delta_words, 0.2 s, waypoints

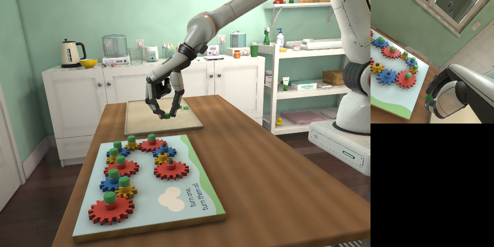R -74 252 893, 1 100 1, -100 1 -5, 14, tips 22 47 176, 34 82 178, 9 82 177, -14 60 79, -31 60 72. Base. Camera 348, -2 31 95, 100 5 0

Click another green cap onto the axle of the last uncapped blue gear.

R near 56 ccw 3 close 13t501510497i499494498m500497498r500500500l501499501 B500500500
